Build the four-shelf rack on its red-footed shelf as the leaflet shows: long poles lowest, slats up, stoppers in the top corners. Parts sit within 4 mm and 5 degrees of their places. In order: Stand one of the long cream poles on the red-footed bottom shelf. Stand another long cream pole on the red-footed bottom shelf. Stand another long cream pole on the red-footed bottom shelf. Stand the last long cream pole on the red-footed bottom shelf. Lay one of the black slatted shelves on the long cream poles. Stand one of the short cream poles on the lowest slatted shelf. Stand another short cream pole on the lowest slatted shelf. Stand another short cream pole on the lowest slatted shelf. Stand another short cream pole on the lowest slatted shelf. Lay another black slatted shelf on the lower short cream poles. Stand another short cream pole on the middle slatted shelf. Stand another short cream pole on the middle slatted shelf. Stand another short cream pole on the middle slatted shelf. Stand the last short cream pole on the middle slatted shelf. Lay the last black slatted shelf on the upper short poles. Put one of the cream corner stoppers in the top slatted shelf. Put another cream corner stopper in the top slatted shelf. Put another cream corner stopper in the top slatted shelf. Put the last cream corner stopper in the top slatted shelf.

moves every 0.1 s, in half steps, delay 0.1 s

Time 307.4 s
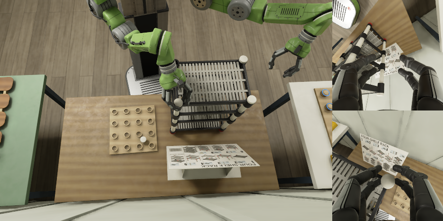C570 R515694327531579446413500451024t518480647i518520646m482523647r482478647e457693407 L629706374472588462580500440052t518534647i518466647m482466647r482534647e581673432

Rt500484500i500516501m500489493r500508494
Rt500482500i500518500m500498495r500500496
Ri500514500m500503498r500496498
R496498502500498500500t500492500m500507500r500493500
R496488502m500510501r500490501
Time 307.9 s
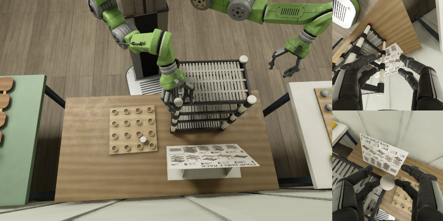C570 R516695327531579446413500451065t518459646i518540647m482524643r482474643e457693407 L629706373472588462580500440052t518534647i518466647m482466647r482534647e581673432

R497472503500500500500m500514502r500487502
R493464504m500514503r500488503
R488470507m500511502r500491502
R465482514
R437496523
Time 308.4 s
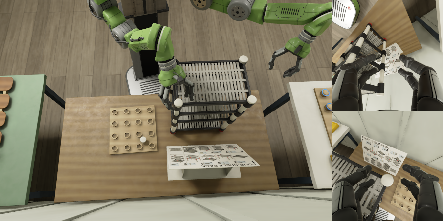C570 R513688328531579446413500450069t518457647i518542647m482542646r482458647e457690407 L629706373472588462580500440052t518534647i518466647m482466647r482534647e581673432

R414516524500502500500t500505500i500495500m500495500r500505500
R406536519500506500500r500505500
R408556507500510500500t500505500r500505500
R418572497500512500500t500505500i500495500m500495500r500505500
R430582487501514501500t500505500i500495500m500495500r500505500
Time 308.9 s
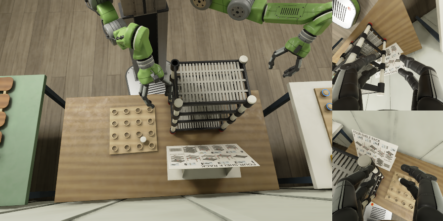C570 R493697332529578445411501454060t518462647i518538647m482537646r482463647e447697415 L629706374472588462580500440052t518534647i518466647m482466647r482534647e581673432

R441588481500516503500t500504499i500493499m500494499r500506499
R450592478499516501500t500514497i500480495m500480496r500520496
R457596476499518499500t500504499i500495499m500496499r500505499
R461598474499520499500t500498501i500504501m500503501r500497501
R468598473500520500500r500490502
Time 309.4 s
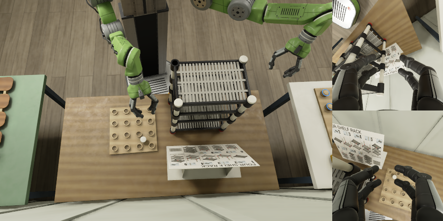C570 R478723325519578441405500469039t518471646i518526645m482527645r482474645e438709425 L629706374472588462580500440052t518534647i518466647m482466647r482534647e581673432

R474598473500520500500t500496501
R476600472499520501500i500502500
R481602474499518501500
R485604475500518500500
R489602476499518499500
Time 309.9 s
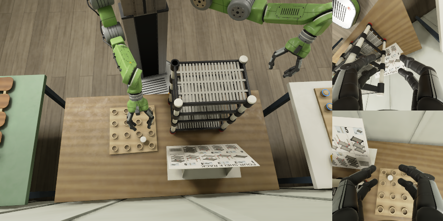C570 R473750317509579439401500486050t518467647i518533647m482532646r482467646e438715425 L629706373472588462580500440052t518534647i518466647m482466647r482534647e581673432

R489602479499516499500
R491604480500514500500
R492606482500514500500
R495604487499512501500
R497604492499508501500
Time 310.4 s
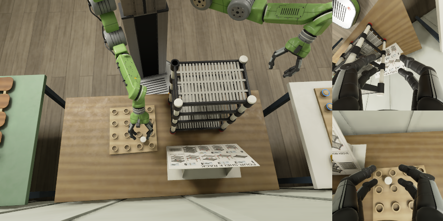C570 R471778312500579439400500499050t518467647i518533647m482532646r482467646e440718421 L629706374472588462580500441052t518534647i518466647m482466647r482534647e581673432

R497592494499504499500
R497570497
R499542501
R501518501
hold
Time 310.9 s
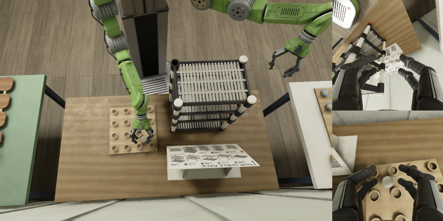C570 R470793311499579439400500501050t518467647i518533647m482532646r482467646e442719417 L629706373472588462580500441052t518534647i518466647m482466647r482534647e581673432

R499498501
hold
R497508500t500502500i500497500m500497500r500503500
R499526501t500509498i500487497m500487497r500513497
R499538501t500503500i500496500m500497500r500503500
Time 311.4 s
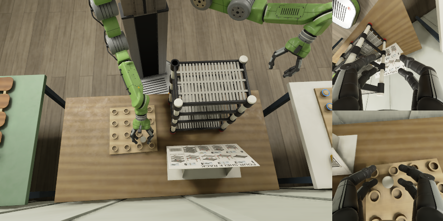C570 R471796311499579439400500501044t518470646i518530646m482529646r482470646e442719416 L629706374472588462580500440052t518534647i518466647m482466647r482534647e581673432

R499538501t500510498i500486497m500486497r500514497
R499528501t500497501i500505502m500505502r500495502
R497516503i500505501
R497508503t500502501i500500501m500503501r500497501
R497500500t500504500i500496500m500501500r500500501
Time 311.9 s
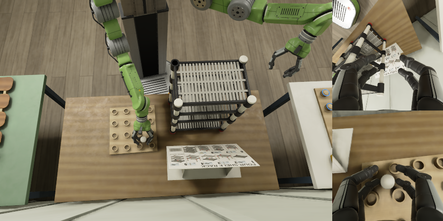C570 R471803311499579439400500501040t518471646i518527646m482528647r482472647e443719413 L629706373472588462580500440052t518534647i518466647m482466647r482534647e581673432

Rt500505500i500495500r500501500
R497500503t500505500i500496500
Rt500501500i500499500m500499500r500502499
Rt500508497i500487496m500486497r500515496
Rt500502500i500499500m500498500r500502500
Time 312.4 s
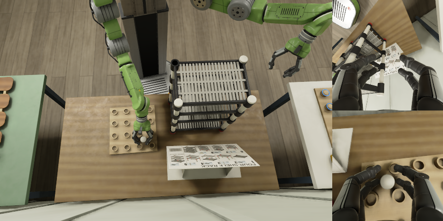C570 R470803311499579439400500501025t518479646i518520646m482525646r482476646e443719413 L629706374472588462580500440052t518534647i518466647m482466647r482534647e581673432

Ri500499501
Rt500507498i500490497m500485496r500515496
R499498501t500519492i500473487m500469487r500530487
R499482501t500520490i500471484m500467485r500533484
R499460501t500492504i500512505m500500501r500500501
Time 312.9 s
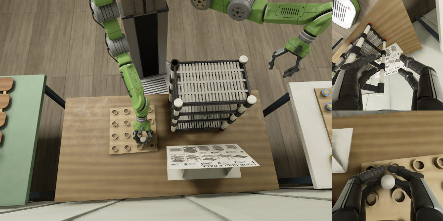C570 R471802311499579439400500501000t518492642i518504640m482523646r482478646e443719413 L629706374472588462580500440052t518534647i518466647m482466647r482534647e581673432

R500430506t500488505i500517507m500496501r500503501
R500404514
R505388521500496500500i500508502m500493500r500506500
R506386525501492501500t500499500m500493499
R508388529501488501500m500492499r500507499
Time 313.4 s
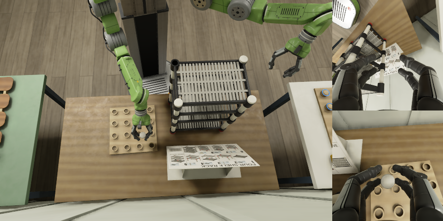C570 R472778315501579439400500498023t518480647i518519646m482523648r482476648e439718423 L629706374472588462580500440052t518534647i518466647m482466647r482534647e581673432

R511390532500484500500m500492498r500508498
R515390533500480500500m500491497r500509497
R517392535500476500500r500510497
R518394539500474500500m500490497
R520394543500474500500m500490497r500511497
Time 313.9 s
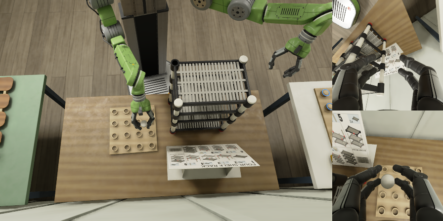C570 R476750324512579440402500480023t518481646i518519646m482523648r482477648e436715431 L629706373472588462580500440052t518534647i518466647m482466647r482534647e581673432

R524396544501472501500m500489496r500512496
R527398547501472501500
R528400549501472499500m500488496r500513496
R531400551501470499500r500513496
R533404556500470500500m500487496r500514495
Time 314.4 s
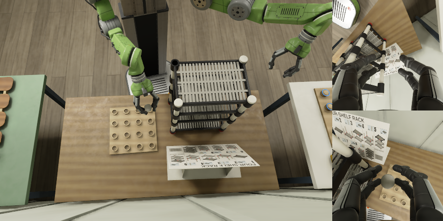C570 R483726335525579444409500459023t518481646i518519646m482523647r482477648e435711432 L629706374472588462580500440052t518534647i518466647m482466647r482534647e581673432

R536406558501472501500m500486495
R540410562503474500500m500485495r500515495
R543414562501474499500r500515495
R547420566501476499500m500484495
R549422571501478499500r500516494
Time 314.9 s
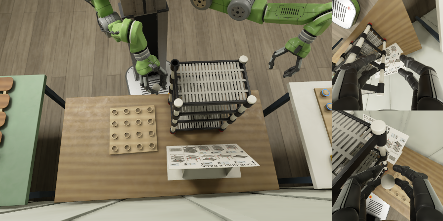C570 R496701352539579452423499437023t518481646i518519646m482523647r482478647e438702430 L629706374472588462580500440052t518534647i518466647m482466647r482534647e581673432

R552428573501480501500m500483494
R558434576501484501500m500482494r500517494
R556448575501490499500
R553462569m500481494r500518494
R538482550
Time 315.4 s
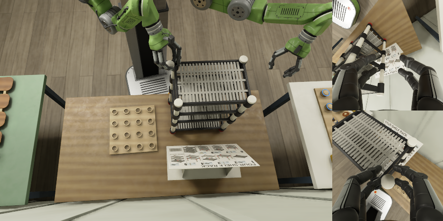C570 R511686371543579457430499429023t518481646i518519646m482523647r482478647e442694429 L629706374472588462580500440052t518534647i518466647m482466647r482534647e581673432

R519500526m500480493r500519493
R505508510
Rm500479493r500520493
hold
Rm500478492r500521493
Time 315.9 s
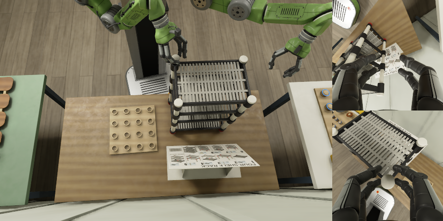C570 R514687374544579457430500428023t518481646i518519646m482523647r482478647e443694430 L629706373472588462580500440052t518534647i518466647m482466647r482534647e581673432

hold
Rm500477492r500522492
R497502503
R496508504m500476491r500523492
R494516503
R494524503m500475491r500524492
R496528502r500524491
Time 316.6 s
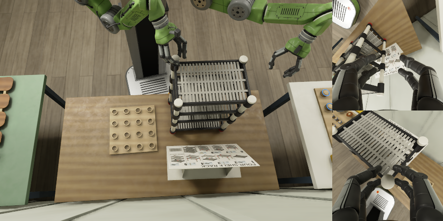C570 R514688374544579457430500428023t518481646i518519646m482522647r482478647e442695430 L629706374472588462580500440052t518534647i518466647m482466647r482534647e581673432

R497526503m500474490r500525491
R497520503
R497512503m500474490r500526490
hold
Rm500473489r500527489
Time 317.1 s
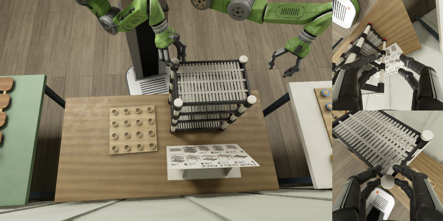C570 R513694375544579457430500428023t518481646i518519646m482522647r482477647e440699432 L629706374472588462580500440052t518534647i518466647m482466647r482534647e581673432

hold
R497500500m500472489r500528489
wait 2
Rm500471488r500529488
hold
Rr500530488
Rm500470487
Rr500531487
Rt500498500i500502500m500471487r500529487
Rt500492500i500508500m500477489r500523489
R499502501t500487500i500513500m500484491r500517491
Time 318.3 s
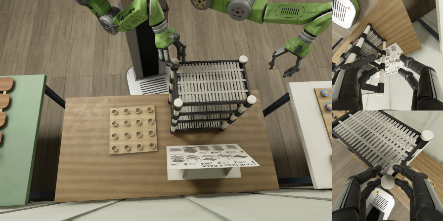C570 R513694375544579457430500428023t518480646i518520646m482522647r482478647e440699432 L629706374472588462580500440052t518534647i518466647m482466647r482534647e581673432

Rt500483500i500517500m500491493r500509493
Rt500483500i500517500m500499496r500502496
Rm500502498r500498498
Rt500494500i500507500m500506500r500494500
R496482502m500509501r500491501
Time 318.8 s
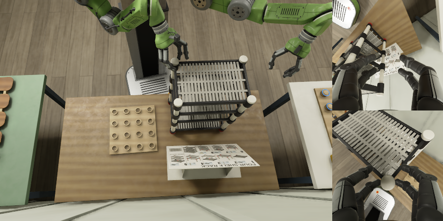C570 R514694374544579457430500428065t518459647i518540647m482524643r482476643e440699432 L629706373472588462580500440052t518534647i518466647m482466647r482534647e581673432

R496464502m500513502r500487502
R490456499i500501500m500514503r500486503
R479460494499502499500m500511502r500489502
R451468485497506497500r500493501
R423476474496508496500
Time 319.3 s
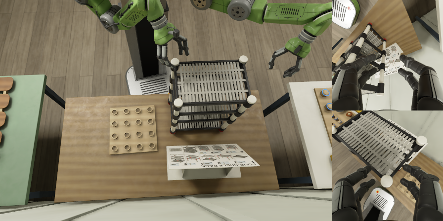C570 R512687374544579457430500429070t519457647i518542647m482540646r482460646e442695430 L629706374472588462580500440052t518534647i518466647m482466647r482534647e581673432

R405484466494510495500
R397492464493512496500
R395496462493512496500
R398498462493512496500
R414498469494510497500
